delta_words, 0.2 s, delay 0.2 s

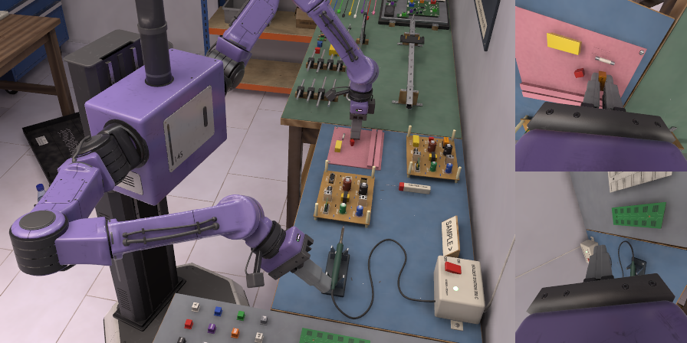R 116 795 706, 74 64 -18, -63 77 15, 0. L 289 923 1418, 0 100 0, 15 0 99, 12. Base. Camera 1748, -1 60 80, 100 1 0

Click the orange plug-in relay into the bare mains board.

R right 0 tipaway 0 L up 8 near 1 close 12
